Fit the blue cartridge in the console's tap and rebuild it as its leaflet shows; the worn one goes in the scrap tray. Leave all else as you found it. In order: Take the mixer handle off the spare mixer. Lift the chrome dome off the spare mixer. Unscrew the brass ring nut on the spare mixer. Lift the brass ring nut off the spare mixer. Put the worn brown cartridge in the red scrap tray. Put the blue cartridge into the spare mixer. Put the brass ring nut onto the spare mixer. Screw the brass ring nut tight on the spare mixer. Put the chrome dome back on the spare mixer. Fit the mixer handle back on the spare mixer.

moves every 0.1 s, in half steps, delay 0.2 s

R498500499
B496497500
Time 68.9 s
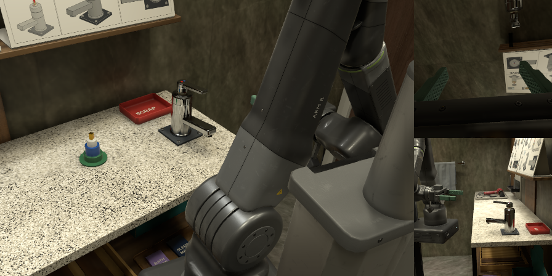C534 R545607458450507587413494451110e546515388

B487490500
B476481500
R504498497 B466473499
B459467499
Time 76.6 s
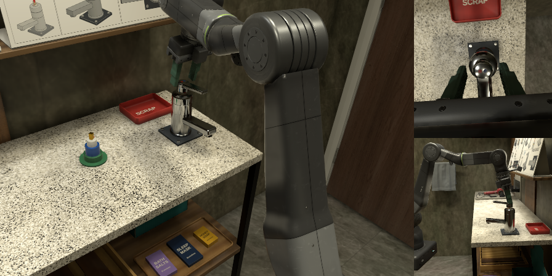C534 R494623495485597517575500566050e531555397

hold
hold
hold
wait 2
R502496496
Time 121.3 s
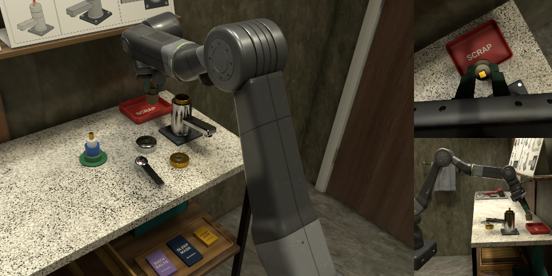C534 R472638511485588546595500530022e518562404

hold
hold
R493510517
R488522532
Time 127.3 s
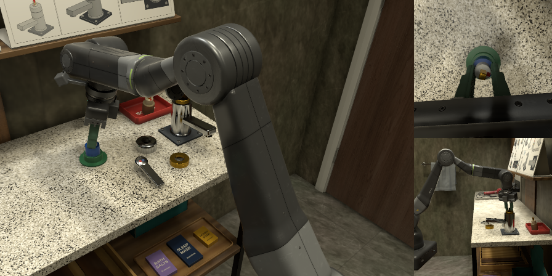C534 R441649460480598498489500599023e508561393

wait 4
R502474501
R505448503500506500500
R521438511500524500500
R538442522499544502500
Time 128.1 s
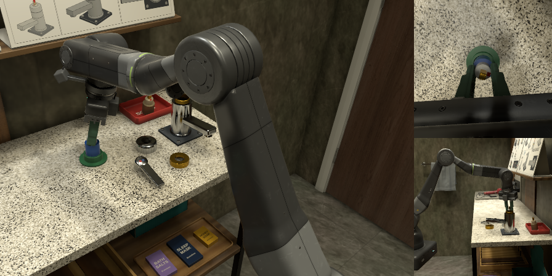C534 R441644461480598498491500600022e510560392

R555438536499564502500
R565432544500578500500
R570432544501582498500
R571438545500582500500
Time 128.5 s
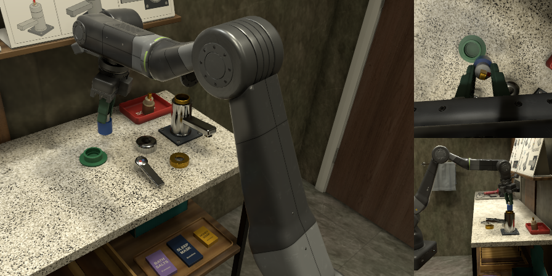C534 R452630468480598507536500593022e517556390

R573450546500582500500
R574462544500582500500
R574478544500582500500
R574490544500584500500
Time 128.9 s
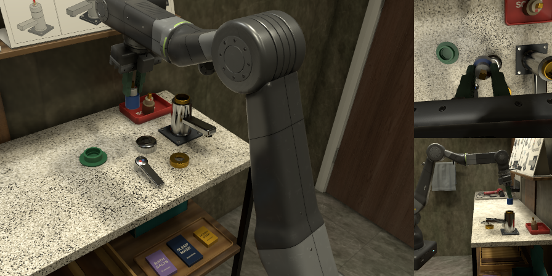C534 R468619478488598517584500554022e523554389

R576496545500584500500
R575498542500582500500
R569498537500576500500
R560500532501566498500
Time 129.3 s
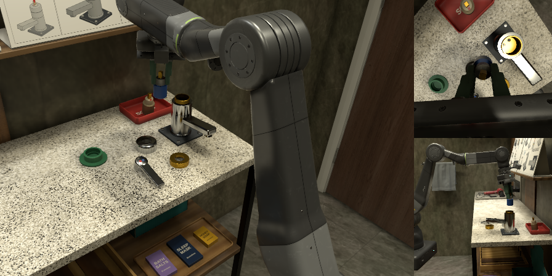C534 R484618488501598520600501493022e525555394

R544508523501548498500
R525514513500528500500
R512508504500512500500
R504502500
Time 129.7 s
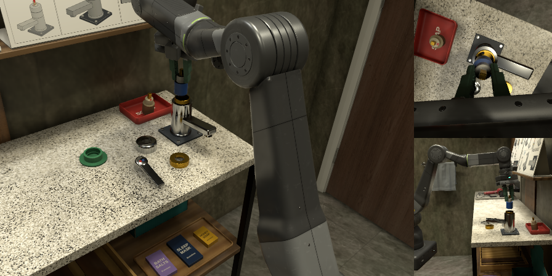C534 R494620494509598519590500457022e525557398

hold
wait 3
R499498497
hold
hold
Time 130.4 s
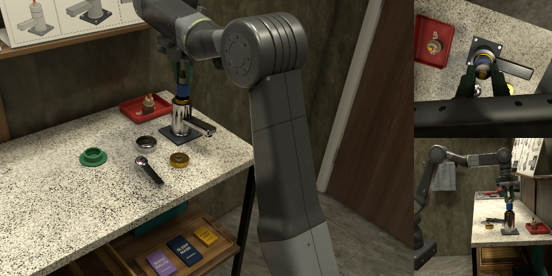C534 R494620494509598519590500456022e525557399

hold
R502504496
R502512496
R503516499499498502500
R502516501
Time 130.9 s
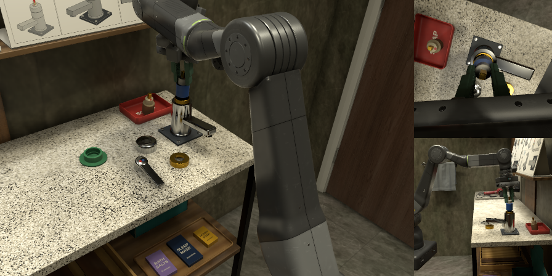C534 R494622494509598519590500456022e525557399

R501522498500500500500
R500528496
R501526498
R501522498
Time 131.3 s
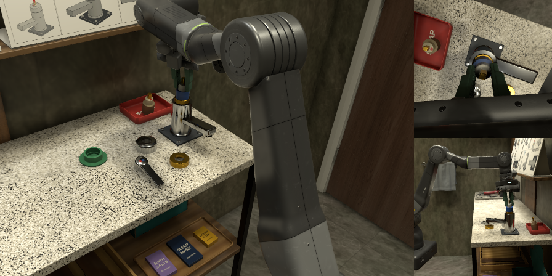C534 R494627494509598518590500456022e525557399

R501518498
R501512498
R501506498
hold
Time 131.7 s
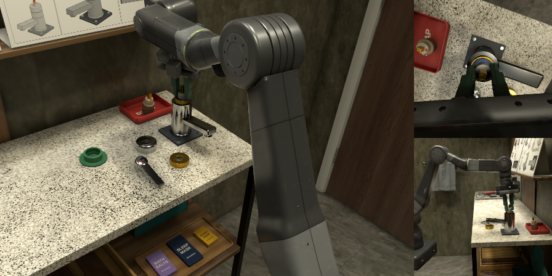C534 R494631494509598518590500457022e524558400

hold
R501498498
hold
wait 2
R501500498500500500521
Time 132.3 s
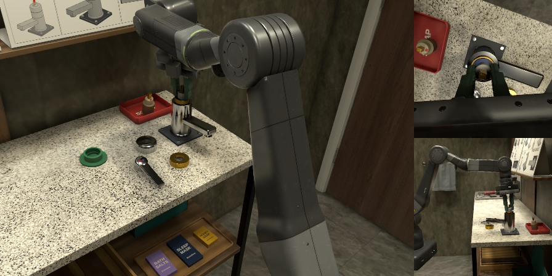C534 R494631494509598518590500457022e524558400

hold
hold
hold
hold
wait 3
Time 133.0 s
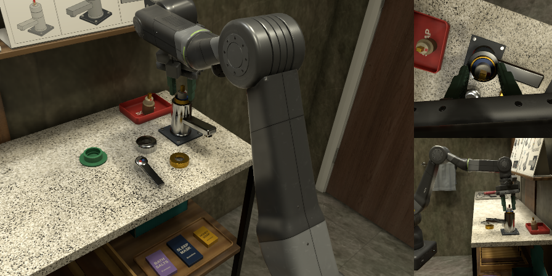C534 R494631494509598518590500457043e524558400

R503468499500500500521
R502440496500496500500
R500440487497470501500
R497460476495442502500
R499480468495426502500
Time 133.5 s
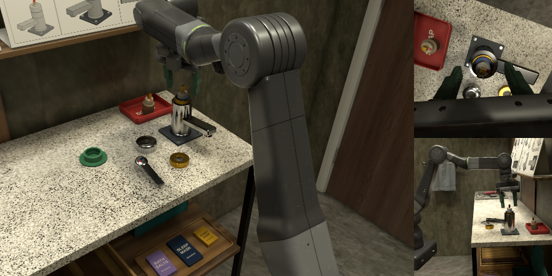C534 R494623494508598518592500461064e526556398

R499496463493418501500
R499508459494414499500
R497520458494414499500
R498530456493414496500
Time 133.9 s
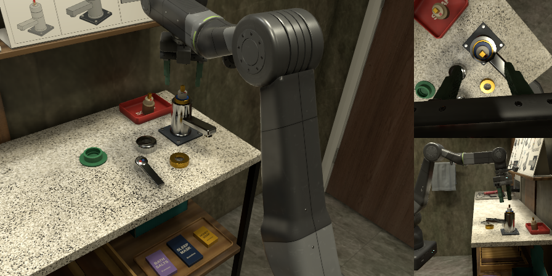C534 R493620487498599515598500517064e530553392

R501542455494412494500
R502546454494412494500
R505548453497414494500
R502550454497414494500
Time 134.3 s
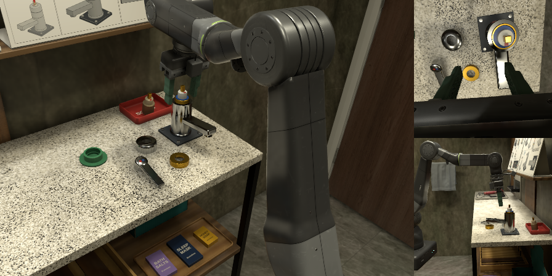C534 R493628477493600506566500575064e532551389

R502550454497414494500
R505548457499416493500
R505544460501422494500
R504534466501436494500
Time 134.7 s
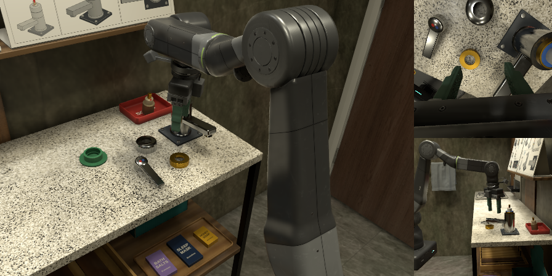C534 R494639467496600500507500600064e531550387

R503524477500454496500
R502512488501476498500
hold
R501498498
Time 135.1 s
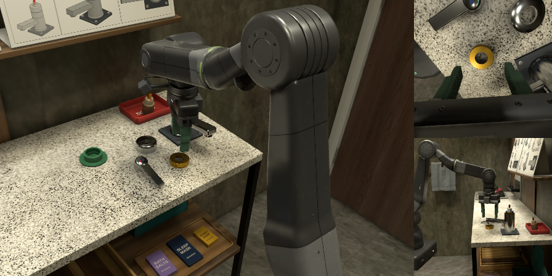C534 R494646461500600500464500593064e531550385

hold
R501502498
R501520498
R503540499
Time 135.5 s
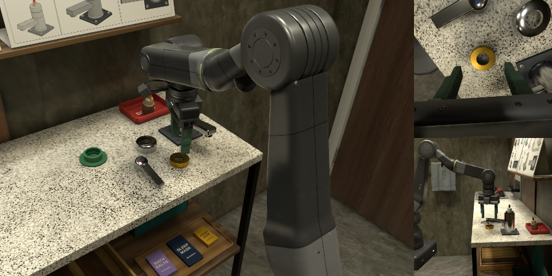C534 R494647461500600500464500593064e531550385

R503548499
R503546499
R500536500
R501526498
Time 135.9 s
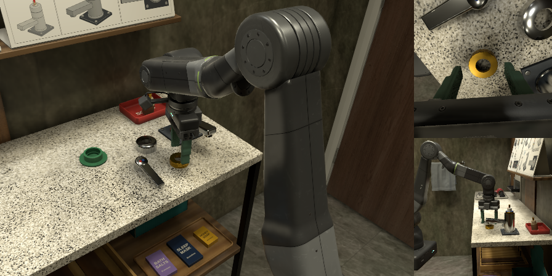C534 R495657461500600500464500593064e529552388

R501514498
hold
R501498498
hold
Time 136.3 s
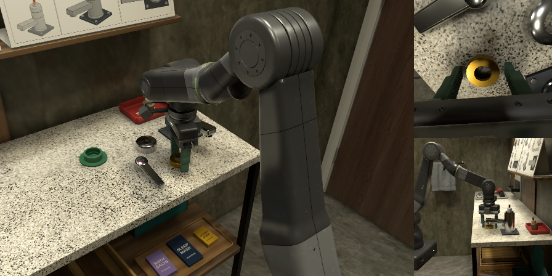C534 R494660461500600500464500593064e527553390

R501498498500500500460
R501498498500500500460
R501498498500500500460
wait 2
R501498498500500500460
R501498498500500500490
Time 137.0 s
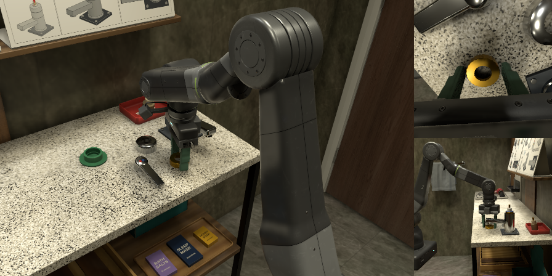C534 R494660461500600500464500593048e527553390

R501498498500500500490
R503500499500500500490
hold
hold
R501498498
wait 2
R500476500
R501450503502496501500
R502432510502484501500
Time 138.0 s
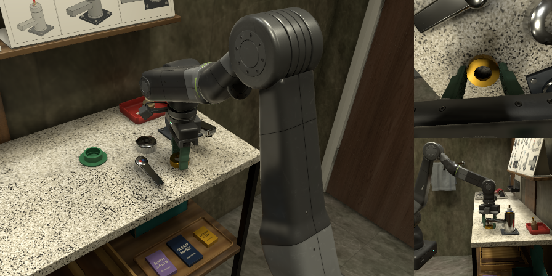C534 R495660461500600500464501593048e528552389

R500424521500472500500
R501412532498462499500
R500400538500454500500
R500394543500450500500
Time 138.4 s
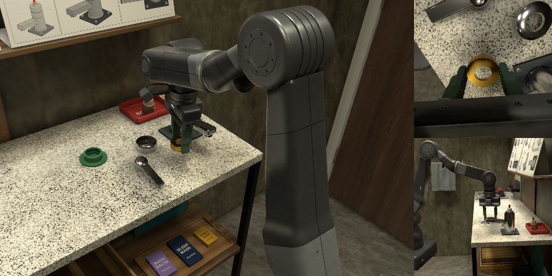C534 R494644465500600500450500586048e531551387

R501398546500446500500
R500418555500436500500
R500438564500426500500
R500466568500422500500
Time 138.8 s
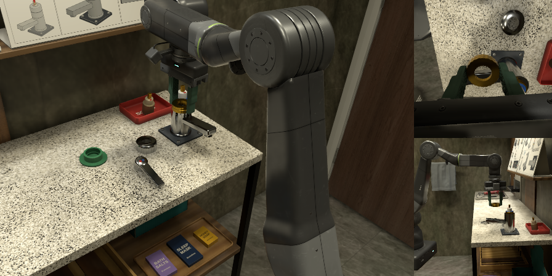C534 R494622475500600500420500560048e530553392

R499488565502426501500
R500504555502436501500
R501512541500450500500
R501524523500472500500
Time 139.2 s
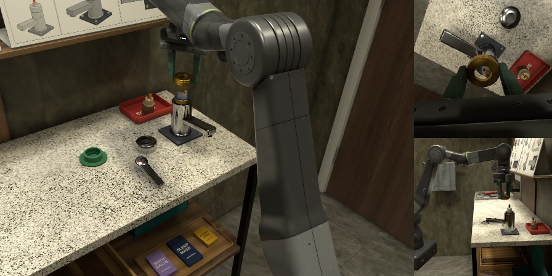C534 R494616490500600500400500507048e526560404

R501530507
R501518498
hold
hold
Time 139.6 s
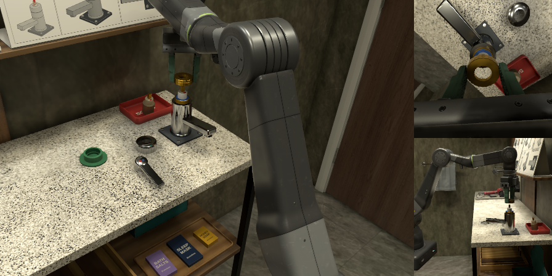C534 R494621494500600499401500489048e525562407

R499514497
R499528497
R501532498
R501528498
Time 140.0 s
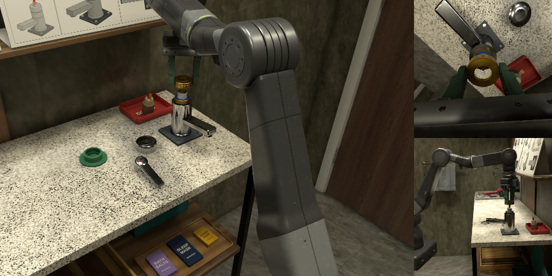C534 R494624494500600500401500489048e525562407

R501522498
R501518498
R501518498
R501516498
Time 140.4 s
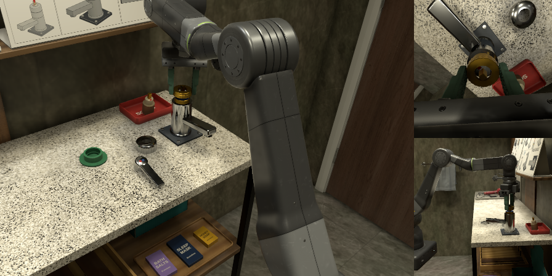C534 R494630494500600500401500489048e524562407

hold
hold
R501508498
hold
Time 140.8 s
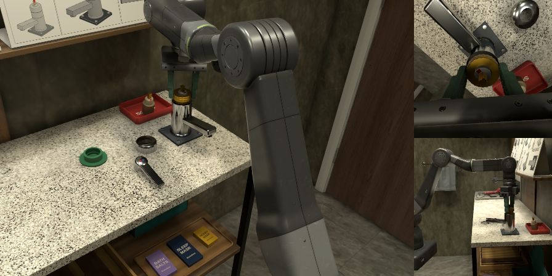C534 R494632494500600500401500489048e524562407

hold
R504506497
R505504498
R504504500
R502500501500500500500
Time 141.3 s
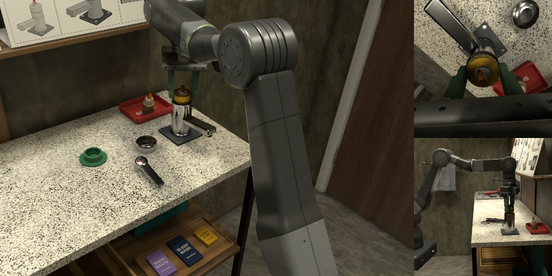C534 R494632494500600500401500489048e524562407

R499496502
R496496498
hold
R498496495
R501496494
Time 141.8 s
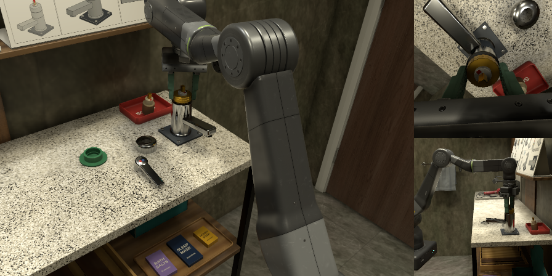C534 R494632494500600500401500489048e524562407

R504496493
R505496496
R504496497
R502500496
R499502497
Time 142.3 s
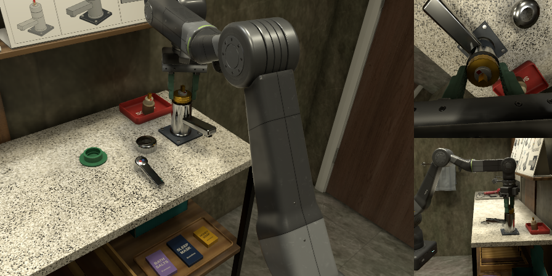C534 R494632494499600500401500489048e525562407

hold
hold
R501502498498548499500
R501502498498598499500
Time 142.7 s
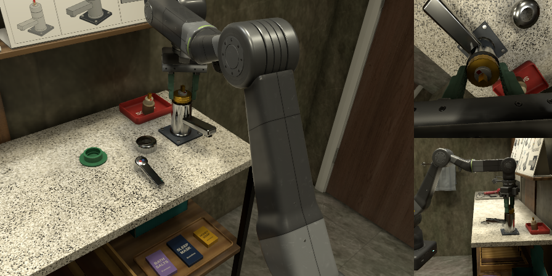C534 R494632494500600500401500489048e524562407

R501502498500616500500
R501502498500618500500
R501502498498618499500
R502502496498618499500
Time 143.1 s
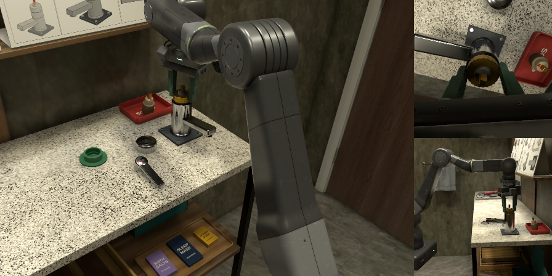C534 R494632494500600500423500564048e524562407

R502502496500618500500
R502502496499618502500
R502502496499618502500
R502502496498618499500
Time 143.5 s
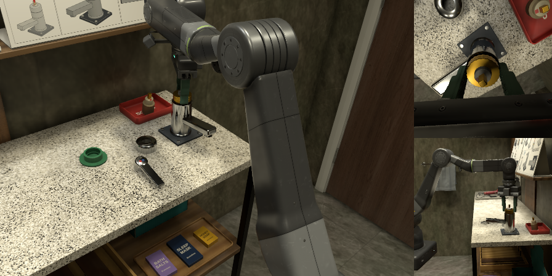C534 R494633494500600501502499600048e524562407

R502502496498618499500
R502502496499618502500
R502502496499618502500
R502502496497618501500
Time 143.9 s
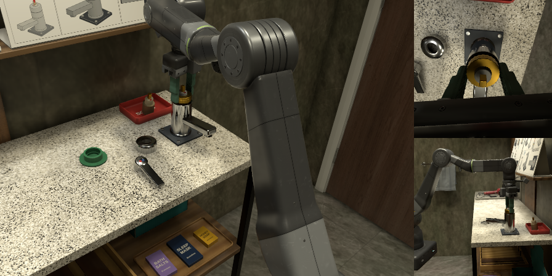C534 R494633494500600501579499562048e524562407

R502502496497618501500
R502502496499618502500
R499502497499618502500
R499502497499620502500
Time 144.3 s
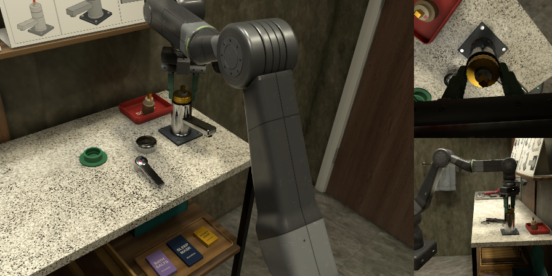C534 R494633494501600501597500478048e524562407

R499502497499620502500
R501502498499618502500
R501502498501618503500
R501502498502610501500
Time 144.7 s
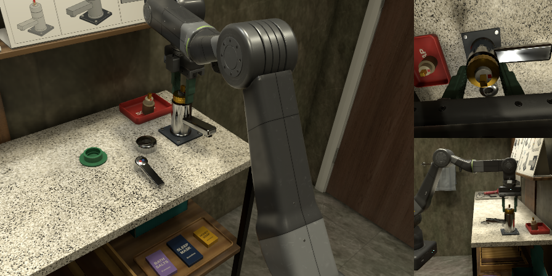C534 R494633494500600500543500410048e524562408

R499502497500568500500
R499502497500524500500
hold
hold
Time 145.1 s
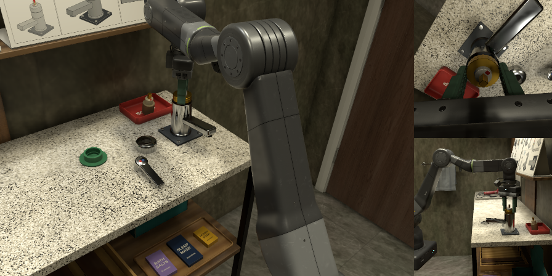C534 R494633494500600500492500400048e524562407

R501498498
hold
hold
hold
R501498498500500500511
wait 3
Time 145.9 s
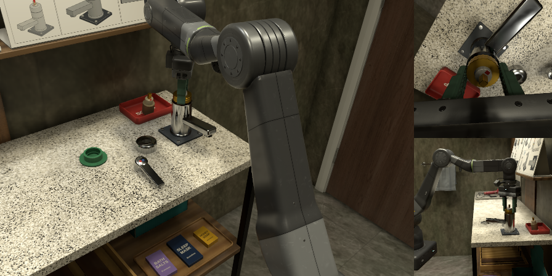C534 R494633494500600500492500400058e524562407

R501500498500496500500
R501500498500462500500
R499500497502416501500
R499500497502392501500
